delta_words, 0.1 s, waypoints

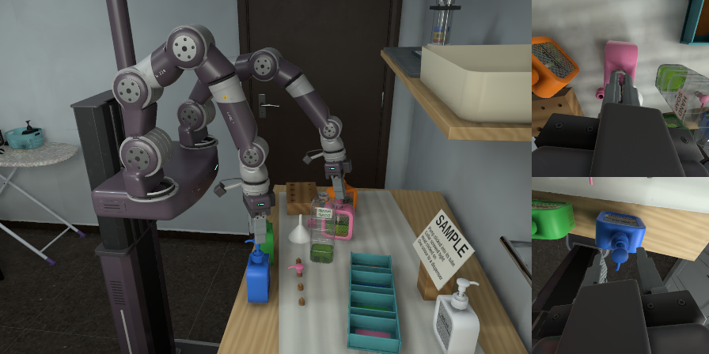R -37 546 901, 1 100 0, 27 0 -96, 45. L 224 576 1179, 16 98 -6, -38 0 -93, 7. Base. Camera 742, -1 40 92, 100 3 0

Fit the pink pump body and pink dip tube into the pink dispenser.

R away 1 tipaway 0 L down 2 tipaway 0 close 7 B501500500
